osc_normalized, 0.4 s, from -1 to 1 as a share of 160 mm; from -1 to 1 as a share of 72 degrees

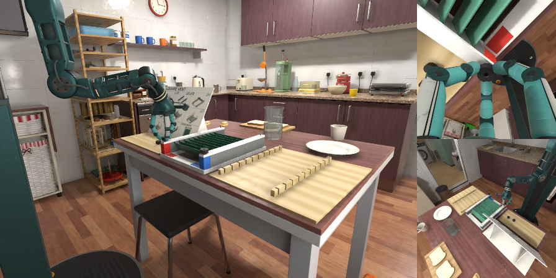R 393 -112 88, -1 1 -100, -97 -25 1, 22, tips 0 -20 152, 17 10 152, -17 10 152. Base. Camera -55 -935 322, 61 75 -26, 77 -64 -2

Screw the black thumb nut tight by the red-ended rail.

[-0.004, -0.001, 0.002, -0.001, -0.001, 0.073, 0.61, 0.000, -0.047, 0.013, 0.046, 0.027, 0.018, -0.054, 0.027, 0.019, 0.000, 0.000, 0.000]
